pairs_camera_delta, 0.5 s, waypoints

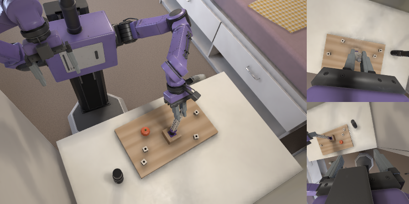R -281 -83 678, 17 73 66, -90 38 -18, 94. L 105 50 883, 16 78 61, -85 42 -31, 20. Base. Camera 1042, 8 -49 -87

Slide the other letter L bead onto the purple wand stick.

R: position x=+0 y=+0 z=+0 | L: position x=-1 y=+3 z=+6 rotation rx=-0.5 ry=-0.4 rz=-0.4 grip=+14 | base forward=+0 left=+0 turn_left=+0.0
